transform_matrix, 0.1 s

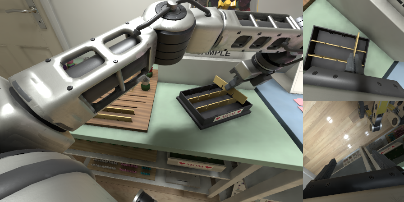R 221 -360 93, 0 0 -100, 0 100 0, 110. L 569 -3 85, 26 33 -91, 79 -62 0, 2. Base. Head 32 42. Camera 110 44 346, 62 39 -68, 53 -85 0
right matrix: -1.000 0.000 -0.001 0.221 0.000 1.000 0.000 -0.360 0.001 0.000 -1.000 0.093; gripper: 0.110
left matrix: 0.559 0.786 0.264 0.569 0.713 -0.618 0.331 -0.003 0.423 0.003 -0.906 0.085; gripper: 0.002
base: 0.000 0.000 0.000
head: 0.561 0.741

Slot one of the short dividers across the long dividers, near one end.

left matrix: 0.559 0.786 0.264 0.569 0.713 -0.618 0.331 -0.003 0.424 0.003 -0.906 0.080; gripper: 0.000
